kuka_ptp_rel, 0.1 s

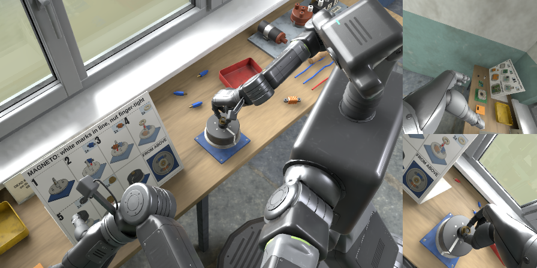R joints 46 50 -79 129 16 -86 86, 365 -167 128, 0 -1 -100, 99 -12 0, 6, tips 16 32 124, 15 61 126, 6 43 73, -10 40 65, -21 39 58. L joints 32 112 -20 135 -121 81 -22, 376 480 462, 76 -1 -65, 11 -98 14, 96, tips 15 12 123, 21 -106 124, 4 -106 125, -13 -107 122, -28 -104 102. Torso joints 331. Base. Camera -7 601 1237, 30 -50 -81, -87 -49 -2

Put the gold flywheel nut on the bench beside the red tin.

R: PTP_REL {A1 2.13, A2 3.27, A3 -1.31, A4 -1.03, A5 4.82, A6 10.44, A7 -11.72}
R: GRIP(0.0)
R: SET_middle({middle_x 0.0, middle_y 0.1, middle_z -1.0})
